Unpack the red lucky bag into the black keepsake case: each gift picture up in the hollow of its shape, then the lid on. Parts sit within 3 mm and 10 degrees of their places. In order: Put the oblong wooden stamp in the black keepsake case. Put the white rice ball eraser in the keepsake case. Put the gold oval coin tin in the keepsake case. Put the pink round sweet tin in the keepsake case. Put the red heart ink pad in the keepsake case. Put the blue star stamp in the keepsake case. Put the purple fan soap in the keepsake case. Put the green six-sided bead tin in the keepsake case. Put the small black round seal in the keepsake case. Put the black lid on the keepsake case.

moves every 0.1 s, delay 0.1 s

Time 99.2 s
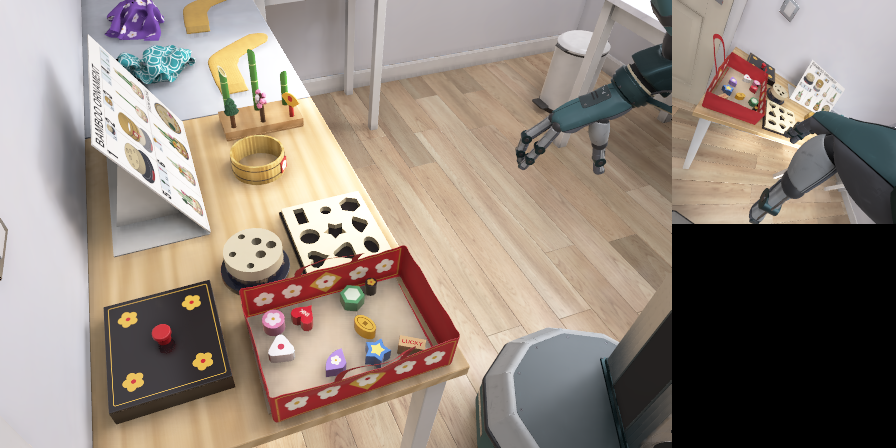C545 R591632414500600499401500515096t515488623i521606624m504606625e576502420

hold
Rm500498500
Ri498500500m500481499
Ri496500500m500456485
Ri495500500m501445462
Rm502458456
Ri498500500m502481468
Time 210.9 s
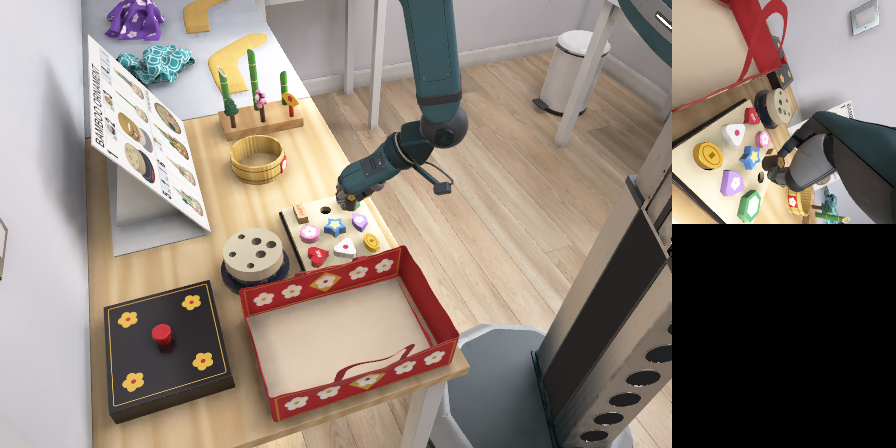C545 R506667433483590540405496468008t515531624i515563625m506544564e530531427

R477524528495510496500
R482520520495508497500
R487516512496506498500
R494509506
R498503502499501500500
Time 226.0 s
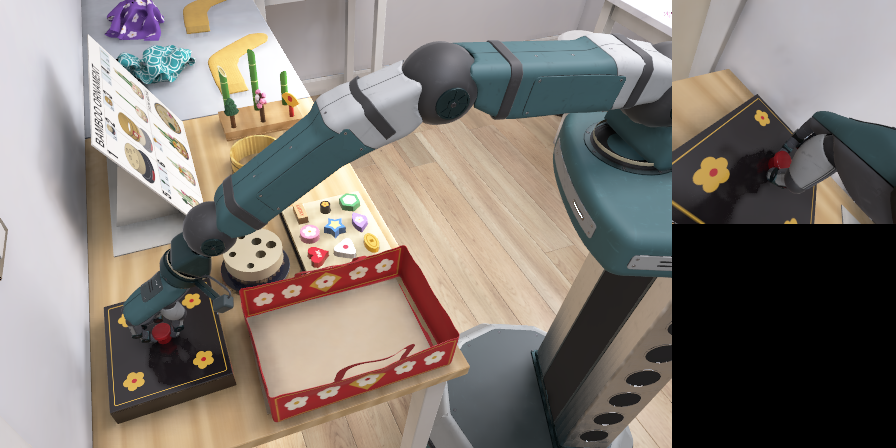C545 R430680366497600508406500466009t515529624i516562625m507544563e531582393

R504457503506491507500
R506451506507490509500
R510450512508490509500
R514452518507492508500
R518455523507494508500
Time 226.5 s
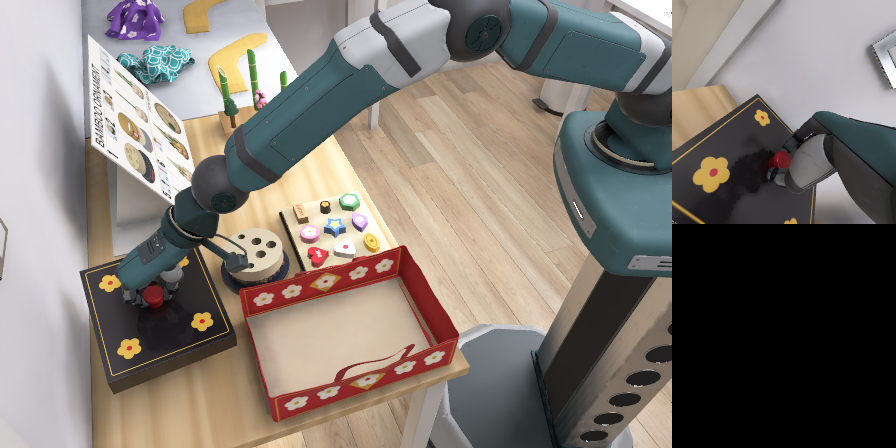C545 R433654370480596518413491451009t515529624i516562625m507544563e540555396

R523461528506496507500
R527467533506498506500
R530475536506499505500
R533481538505500504500
R535487539505501503500
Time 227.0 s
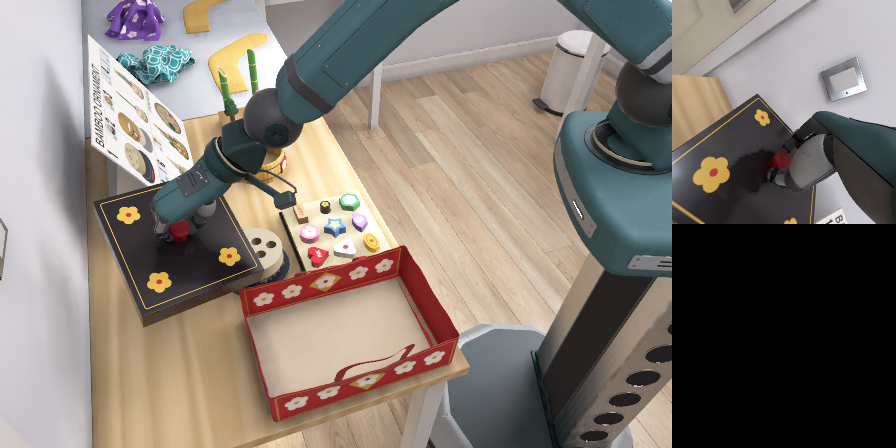C545 R446636387467591527418486445009t515529624i516562625m507544563e554534403

R537492539505502503500
R538497539504503502500
R539501539503504501500
R539504538503505501500
R540507538502505500500
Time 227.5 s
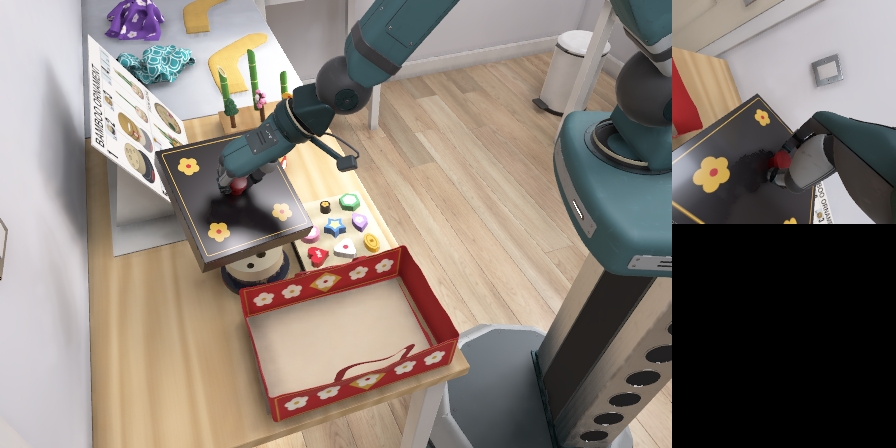C545 R466633407463587534416485448009t516529624i516562625m507544563e567523410

R540510537502506499500
R540513535501507499500
R541516533500507498500
R541519531500508497500
R540524529499508496500
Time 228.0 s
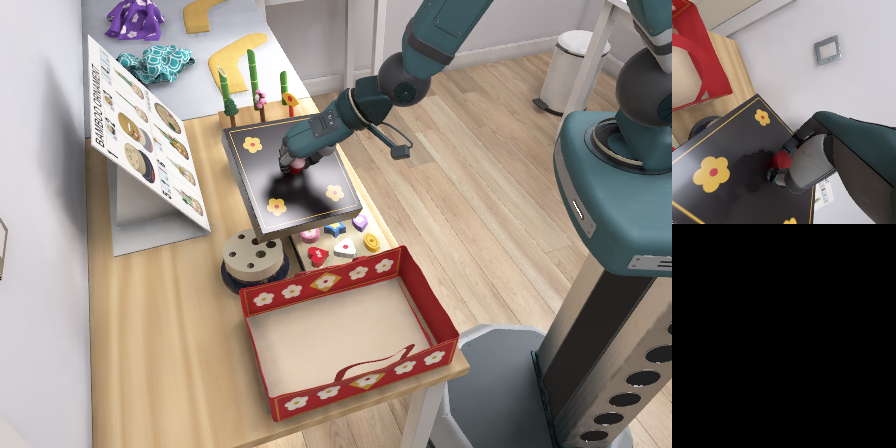C545 R488639424469586540410487457009t516529624i516562625m507544563e573520416

R538528525498508495500
R533535516498506494500
R526539507497504494500
R512536496497502494500
R499530487497499494500
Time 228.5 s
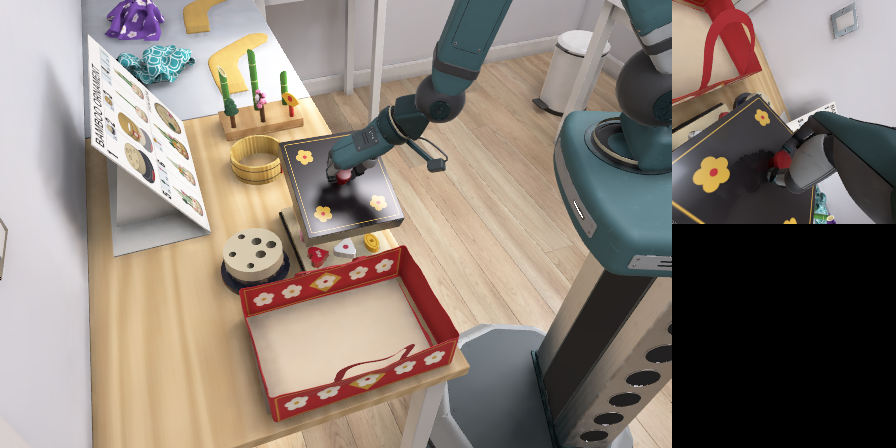C545 R505657432481590539405494468009t516529624i516562625m507544563e563526420

R492522485497498495500
R491515487498498496500
R494507492
R498502496499500499500
hold
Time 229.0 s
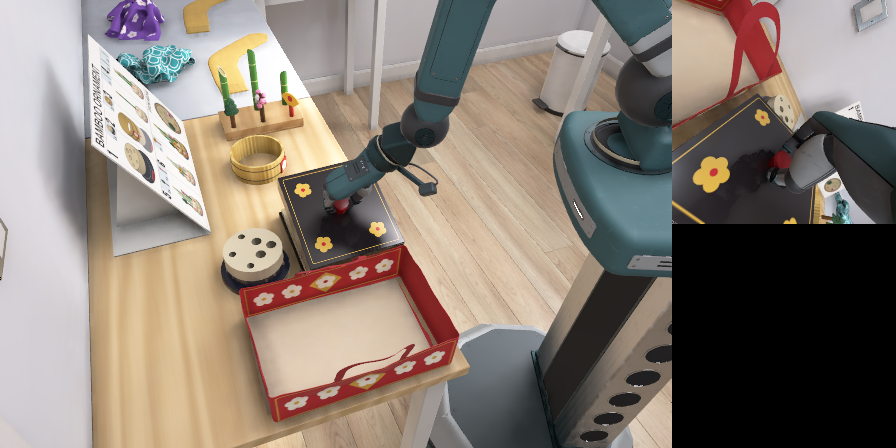C545 R502666426487593535406500466009t516529624i516562625m507544563e557531418

hold
R499506502500500501500
R499511503500500502500
R499511504500501501500
R499508504500501501500
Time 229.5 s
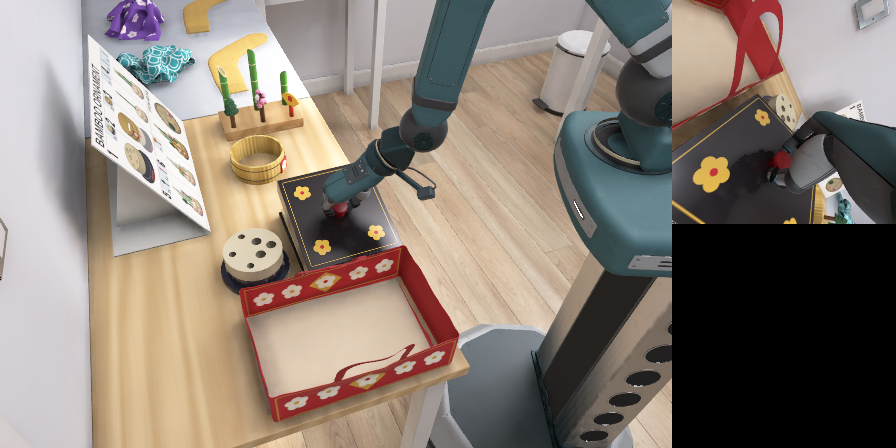C545 R502669426486593535406499466009t516529624i516562625m507544563e555533419

R499505504
R498504504
R498505505500501500500
R498506506500502500500
R498507507
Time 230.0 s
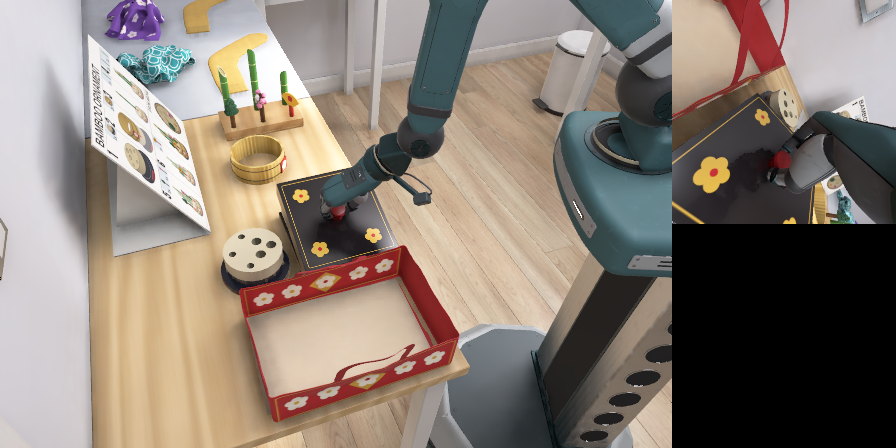C545 R501673429486592536405498468009t515529624i516562625m507544563e551537421

R498507507500502500500
R498507507
R498507507
R499507505500501500500
R499507503t501508498i501492498m500501500
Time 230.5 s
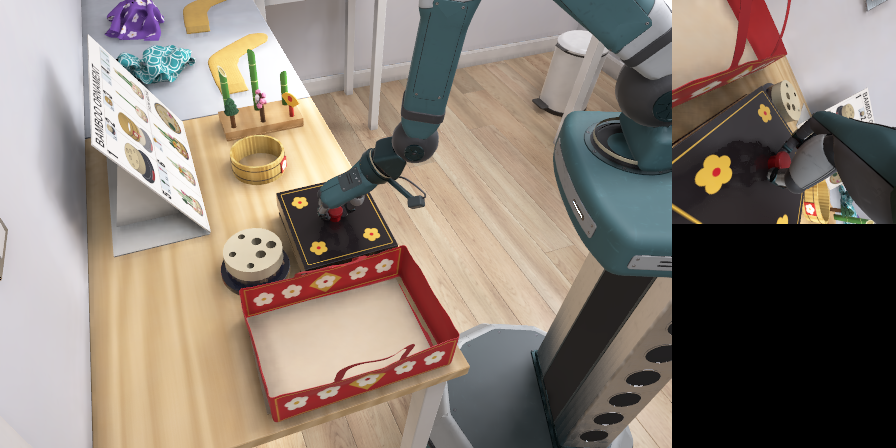C545 R500677432487592536404498471009t515529624i516562625m507544563e548541423

Rt500503499i500497499m500501500
Rt500499500i500501500m500499500
Rt500497500i500503500m500499500
R501500501t500495500i500505500
Rt500490500i500511500m500499505
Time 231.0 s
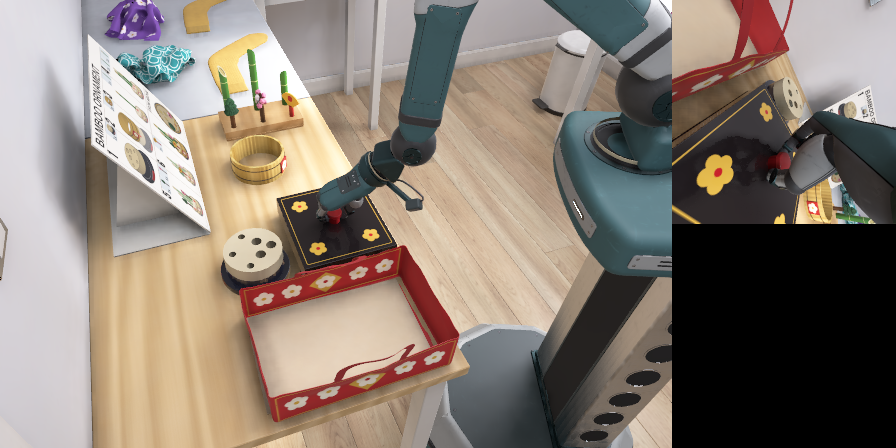C545 R499678432487592536404498471012t515527624i516564625m507544563e547542423

Rt500492500m500500506
Rt500496500m499501507
Ri499502500m499500506
Rm500500505
hold
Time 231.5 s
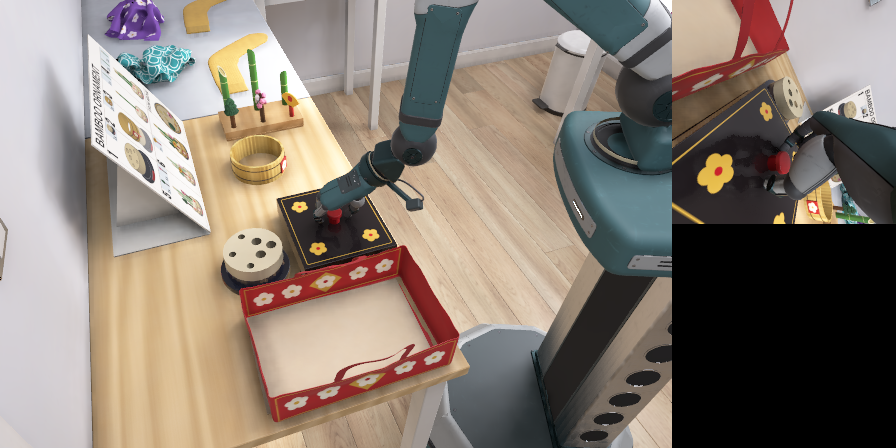C545 R499678433487592536404498471025t515519624i516575625m506544571e547542423

hold
R500497500m500500501
R501495499t500504500i500495500
R501496499
Rt500504500i500495500
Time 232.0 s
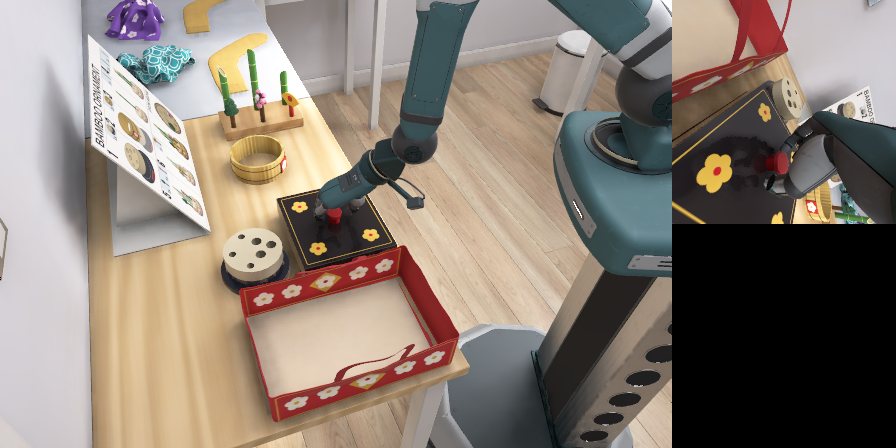C545 R500677432487592536404498471022t515521624i515573625m507544574e548541423

Rt500503500i500495500
Rt500503500i500495500
R500499500t500503500i500495500
Rt500503500i500499500
Rt500499500i500498499
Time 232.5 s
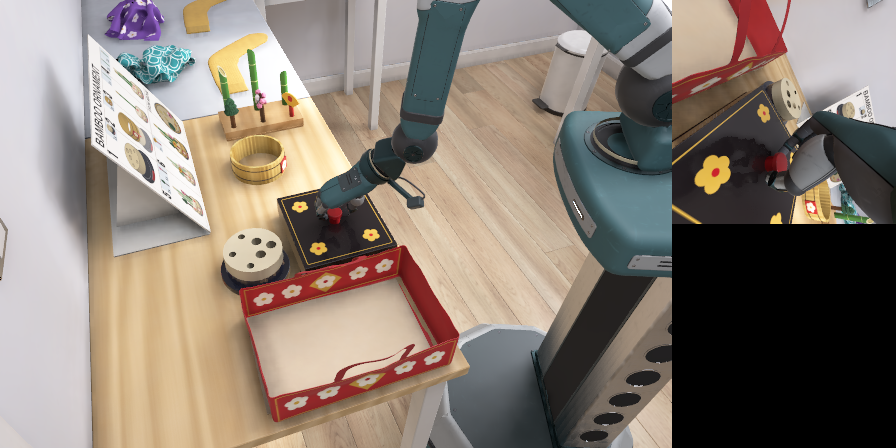C545 R500677432487592536404498471015t515525624i515568626m507544574e548540423

R500500500t500503499i501494498m500500499
Rt500508498i501489497m500500497
Rt501512497i502488497
Rm500500497
Rm500500497
Rm500500497
Rt500509498i501491498m500500497
Rt500505499i500495499
